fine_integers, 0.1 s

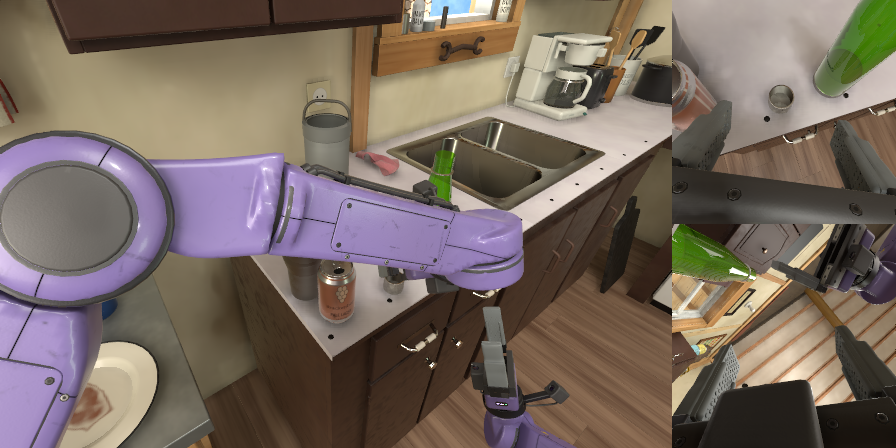R 529 -193 935, 34 30 89, -93 25 27, 94. L 558 -48 1038, 63 21 -74, 32 -95 0, 94. Camera 136 14 1423, 79 13 -60, 16 -99 0
52883,-19263,93484,-276,5073,13328,9400,55845,-4808,103835,-27936,-4570,-10725,9400

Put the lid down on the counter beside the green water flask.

52906,-19276,93518,-276,5080,13331,9400,54540,-5246,105314,-27933,-4564,-10681,9400
